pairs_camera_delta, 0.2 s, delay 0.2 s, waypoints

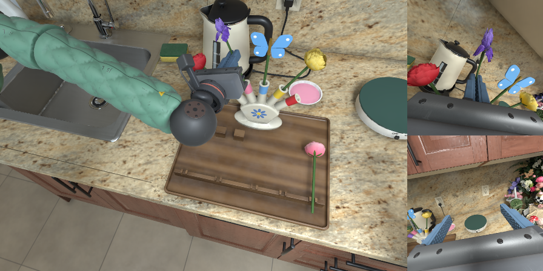R 437 52 261, 35 -77 54, 93 22 -29, 110. L 68 -180 583, 42 -75 51, 83 8 -56, 3. Camera 631, -7 -53 -84

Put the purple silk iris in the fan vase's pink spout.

R: position x=+0 y=+0 z=+0 rotation rx=+0.0 ry=+0.1 rz=-0.1 | L: position x=+17 y=+23 z=+30 rotation rx=+0.4 ry=+0.1 rz=-0.1 grip=+3
